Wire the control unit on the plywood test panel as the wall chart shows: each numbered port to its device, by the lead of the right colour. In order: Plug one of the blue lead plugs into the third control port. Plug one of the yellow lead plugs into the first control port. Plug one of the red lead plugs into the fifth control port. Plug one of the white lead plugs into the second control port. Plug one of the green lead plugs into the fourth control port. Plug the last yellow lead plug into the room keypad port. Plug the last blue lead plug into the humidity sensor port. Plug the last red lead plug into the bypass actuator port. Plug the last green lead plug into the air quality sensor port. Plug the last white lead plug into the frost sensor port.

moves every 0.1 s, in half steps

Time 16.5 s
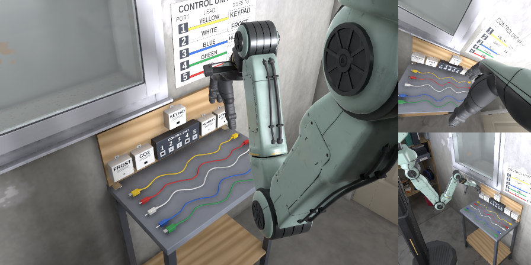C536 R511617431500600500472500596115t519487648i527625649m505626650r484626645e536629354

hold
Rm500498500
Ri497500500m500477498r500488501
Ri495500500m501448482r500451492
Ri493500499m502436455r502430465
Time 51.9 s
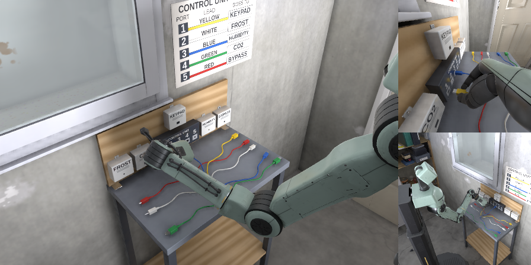C536 R468695475464579550583503555003t521540648i521571650m508554576r486551568e540673390

R495500504501494502500
R491498510499488503500
R493498509
R494498508
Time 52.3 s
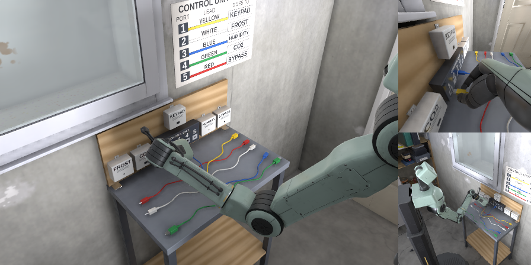C536 R467695477461579547580504559003t521540648i521571650m508554576r486551568e540674391

R492498507
R492500507
R494500506
R496500506
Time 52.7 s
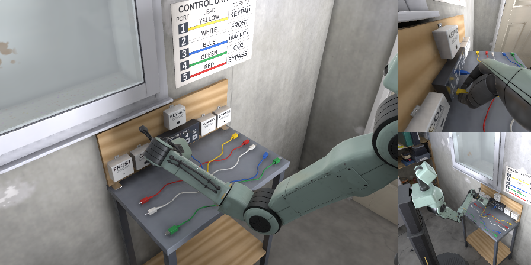C536 R465695478461579547580504559003t520540648i521571650m508554576r486551568e539673392

Rt500507498i501493498
Rt501509498i501491498
Rt502510497i502489497
Rt502512497i502487496
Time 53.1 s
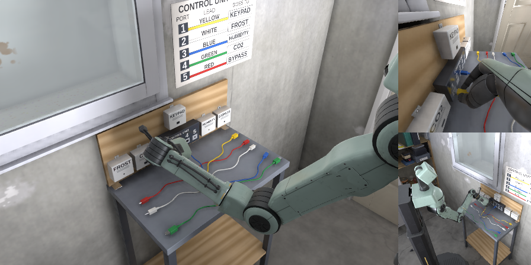C536 R465695478461579547580504559003t519541648i521571650m509554576r486551568e539672392

R496500501t503517495i503483494
R495500504t504528489i505472487m500500501r500500501
R493500505t505534485i507466483
R491502505i506465483
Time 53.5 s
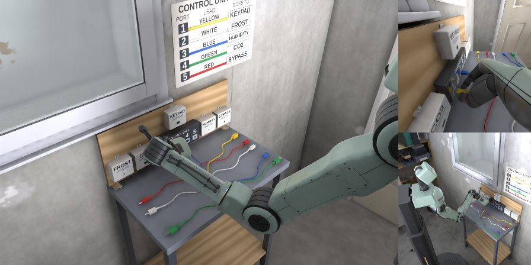C536 R465695479461579547580504559001t519542648i523570650m508554577r486551568e539672392

R488502508t506534485i506465482m500500499r500500499
R486502509
R486502509501498502500i507465483
R485504512
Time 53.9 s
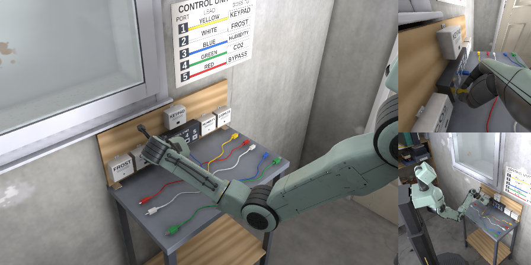C536 R464695480461579548581504559000t518543647i521571650m509554576r486551568e537671393

R481506513
R483506512
Rt506533485i507464482
hold
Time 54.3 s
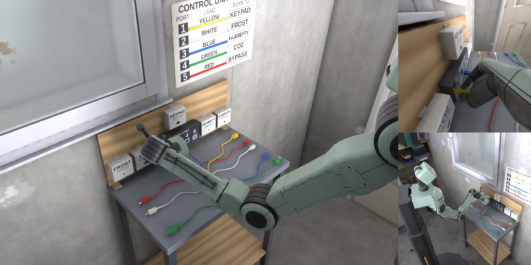C536 R463695481461579548580504559000t517543647i521571650m509554576r486551567e537670394

hold
R494504502
R501502497
R503502497
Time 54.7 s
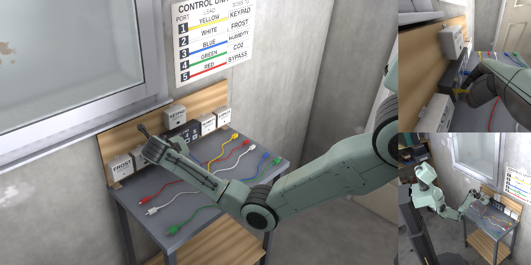C536 R463695480460578547580505560000t518543647i522571650m509554576r486551567e537671393

R503502497t504526490i505472488
Rt501509497i501490497
R502502499t499500500i501500500
R502500499i500501500
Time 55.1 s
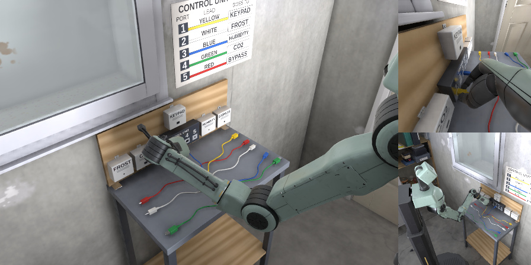C536 R463695480460578547580505560003t518541648i522572651m509554576r486551567e538671393

Rt500500499
R502498499t500500499i500500499
R502494499t500498499i500502499
Rt500495500i499505499m500499503r500499503
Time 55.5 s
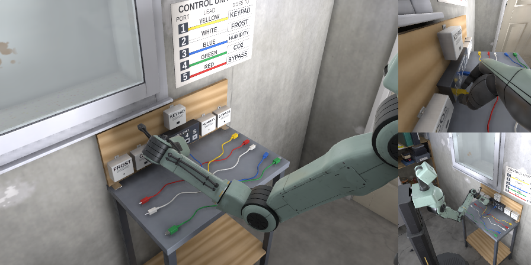C536 R464694480460579547580505560006t518539647i521574650m509554576r486551567e538671393

Rt501494501i499505500m500499505r500498507
Rt501496501m499499509r500497508
Ri500501501m499499508r500498507
R502496499t501501501m499500509r500499506
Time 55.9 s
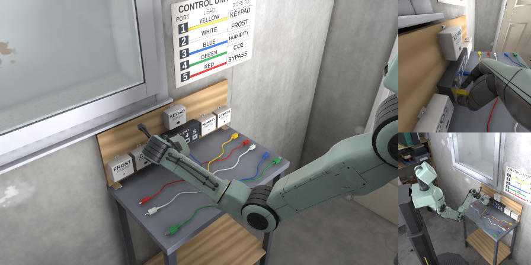C536 R464694480460579547580505560012t519534648i521579650m508552585r487548577e538671393

R508476493t501502500i500499499m500500505r500500504
R519454487499500498500t501508499i501492498m500500501r500501500
R543442496500494494500t500501500i500498500m500500501r500500501
R565444511499488485500t500505499i500494499m500500499r500500499
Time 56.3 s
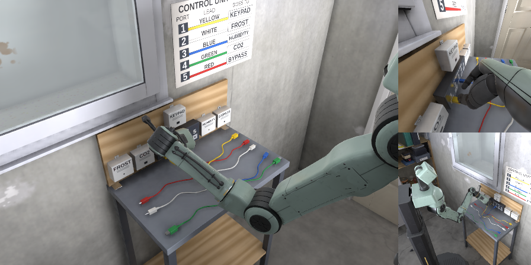C536 R471684479461580546578502562006t520539648i521575650m508552589r487548579e540673393

R578464528498478475500t501510497i501489497m500500496r500500496
R576486541496468465500t500497501i500502501m500501501r500500501
R568496544497464461500r500500502
R560500538499466460500i499508502m500500503
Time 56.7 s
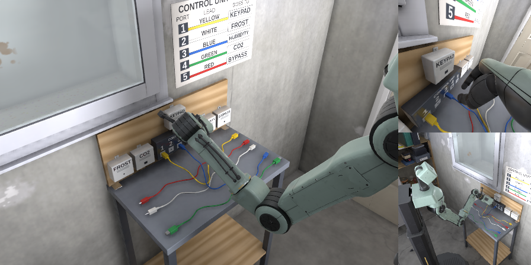C536 R486681486472589536562488578005t520539648i521574650m508553589r487548579e548676395

R554500534499466462500m500500501
R550500533499464462500
R547500532499464460500
R547502530497464461500
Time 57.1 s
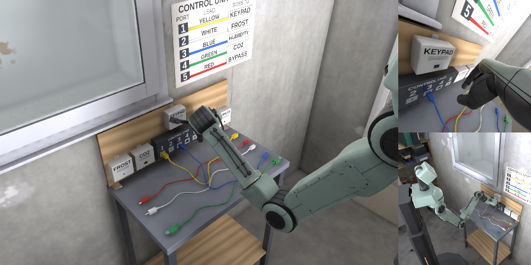C536 R499681494493596529528474592009t520536649i521576650m508553590r487548580e554678398

R546502528498466463500
R546502528499466462500
R543502527499464460500
R543502527497464461500
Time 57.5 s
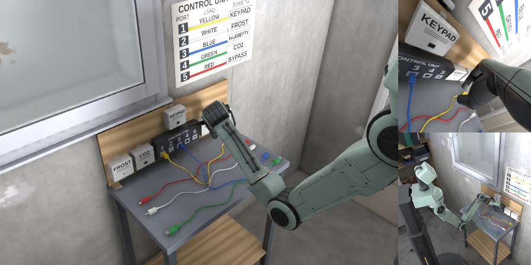C536 R509682499512595528498472596009t520536649i521576650m508553590r487548580e558679400

R546502528498464463500
R548502530498464463500
R550504529498466463500
R553504530498466463500
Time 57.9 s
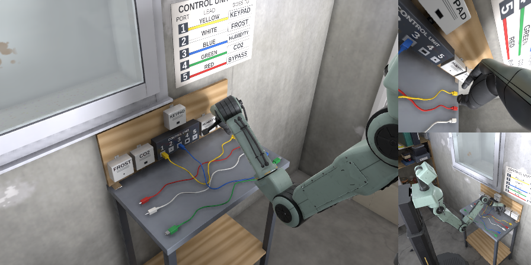C536 R522682506534589532461482590009t520536649i521576650m508553590r487548580e562679403

R559506535499464460500
R564510539499464462500
R566524536497470467500
R562536533498478475500
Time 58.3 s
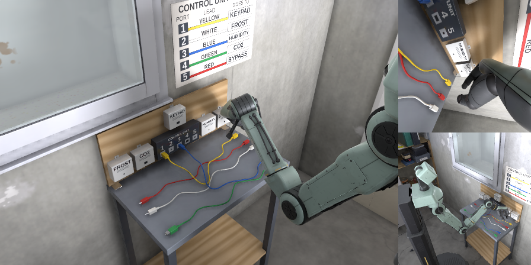C536 R537686515548578540437498578009t520536649i521576650m508553590r487548580e568680405

R542546523500488487500
R521550512501496496500
R508542504
R502532499
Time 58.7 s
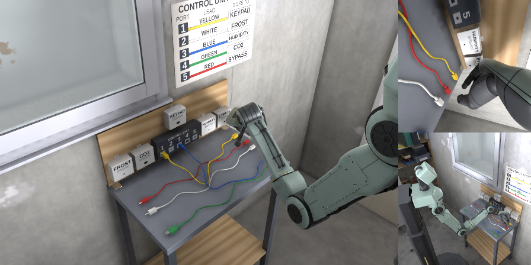C536 R542696517549576542435501576009t520536649i521576650m508553590r487548580e572682403

R499516498
hold
R500500500
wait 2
R500518500
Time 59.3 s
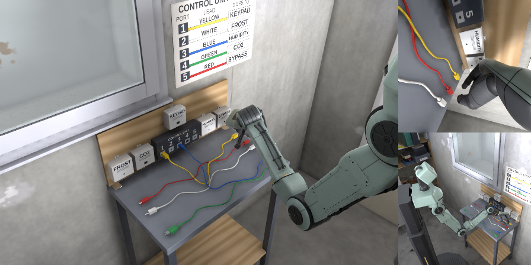C536 R542697517549576542435500576009t520536649i521576650m508553590r487548580e573682402

R501536502
R503540501501502502500
R502536499
R500528500
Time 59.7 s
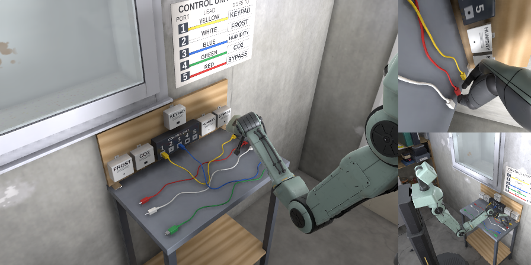C536 R542704517549577541436500576009t520536649i521576650m508553590r487548580e574683400

R500518500
R500510500
R500504500
hold
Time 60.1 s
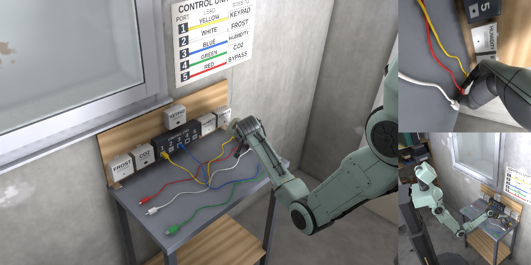C536 R542707517549577542435499576009t520536649i521576650m508553590r487548580e574684399

hold
Rt500505500i500498501
Rt500507500i500496501
Ri501495500
Rt500506500i501492500
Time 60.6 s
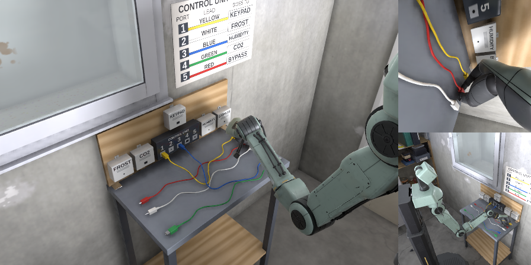C536 R542707518549577542435499576002t520542649i521573651m508553590r487548580e574684399

Rt500505499i501491499
Rt500503499i501495498
Rt501509497i502489496m500500497r500500498
Rt502515495i503484494m500499496r500500496
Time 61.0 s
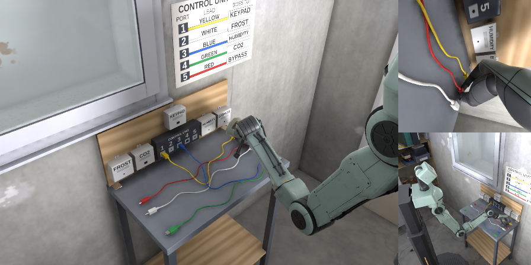C536 R542707518549577542435499576000t520544649i521571651m508553588r487548578e574684399

Rt502517494i503482493
Ri503481493m500500496r500500496
Rm500500496r500500497
Rm500500496r500500497
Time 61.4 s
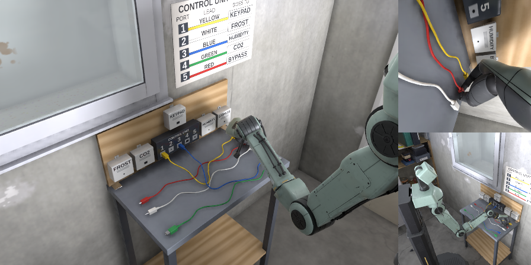C536 R542707518549577542435499576000t520544648i521570650m508552583r487548574e574684399

Rm500500496r500501497
R502488499
R502464499497496499500m500500496r500501497
R497440499498484501500
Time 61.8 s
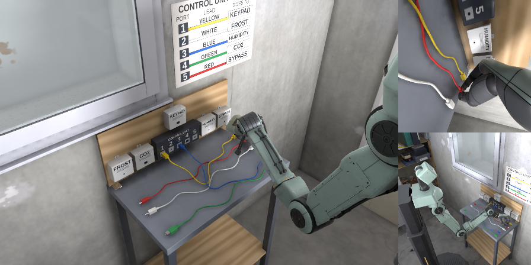C536 R542704517548577542434500575000t520544648i521570650m508553579r487549571e574683400

R496430495500464500500t501511497i502487496m500501497r500501497
R492434490500450500500t501513496i502485495m500501498
R487446488500446500500t502515495i503484494m500501498r500502498
R481458488500446500500t502517494i503482494
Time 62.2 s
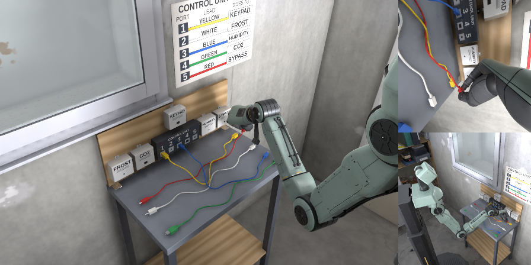C536 R539689516529576558411500545000t520544649i521570650m508554576r487551567e577683402

R474468486498446501500
R471476485498446501500
R471484483498446501500
R469490483498444501500
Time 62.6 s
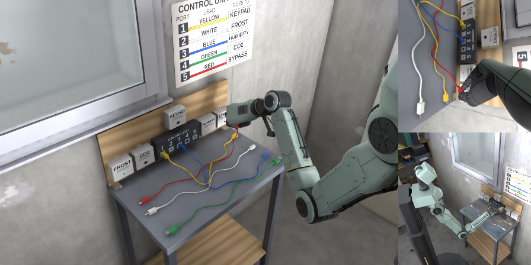C536 R532684513507577564401500510000t520544648i521570651m508554576r487552567e579682406

R467492484498444501500
R466494482498446501500
R464494483498444501500
R460494482498444501500
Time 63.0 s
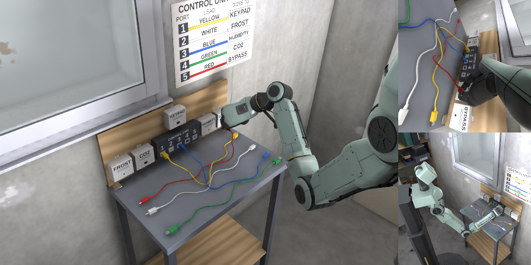C536 R522683508477577560407501463000t520544648i521570651m508554576r487552567e580678414

R455494480496446501500
R443496477496452501500
R431496473498462501500
R429500474498476501500
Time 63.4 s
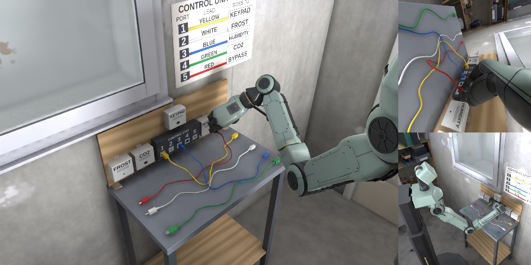C536 R508682502458577549424500435000t519544648i521570651m508554576r487552567e575672423

R435510483
R451518494
R472522505500500500500t503515495i503484494
R489518510t503516495i503482494
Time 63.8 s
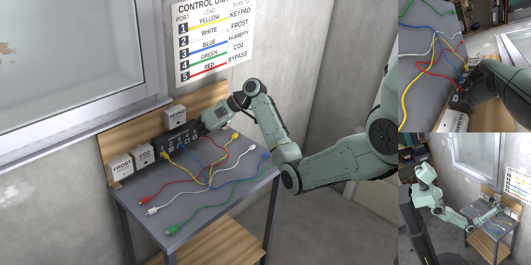C536 R498686502458577547425500434000t520544648i522570651m508554576r487552567e570670423

Rt502514496i502484495
R498500501t502512496i502486495
R499500498t501508498i501492497
hold
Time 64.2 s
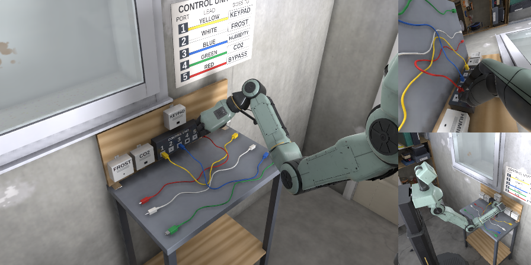C536 R498686502458577547425499434000t520543649i521570651m508554576r487552567e570670423

hold
hold
R498518501500502500500
R495536504500504500500
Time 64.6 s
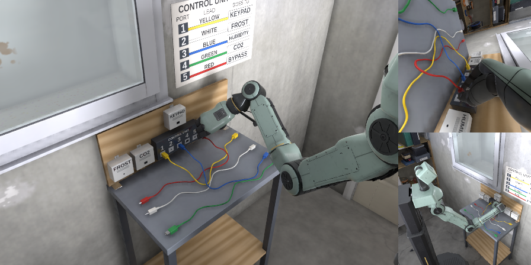C536 R498689502458577548424499435000t520543649i521570650m508554576r487552567e570671423

R493538505502504499500
R493528505503504501500t502509497i501491497
R493518505i501491498
R494506506500502500500
